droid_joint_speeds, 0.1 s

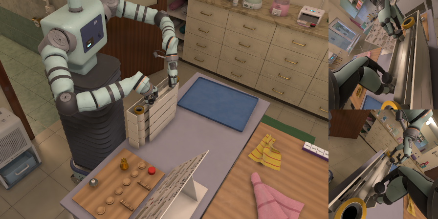R joints 52 58 -49 103 111 -72 -5, 452 -150 1100, 0 -1 -100, 30 95 -1, 21, tips 12 16 104, 12 63 105, 5 36 62. L joints 68 38 -63 94 86 -68 33, 496 13 1101, 0 1 -100, -59 81 1, 21, tips 13 -16 104, 13 -63 105, 5 -36 62. Torso joints 407. Base. Camera 821 -1034 1968, -23 68 -69, 93 36 4

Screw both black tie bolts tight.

[0.31, -0.43, -0.07, -0.87, 1.31, -1.28, -1.65, 0.74, 0.000, 0.000, 0.000, 0.000, 0.000, 0.000, 0.000, 0.000, 0.000, 0.16, -0.17, -0.24, 0.31, -0.76, -1.06, 2.83, 0.74, 0.000, 0.000, 0.000, 0.000, 0.000, 0.000, 0.000, 0.000, 0.000, 0.000, 0.000, 0.000, 0.00]
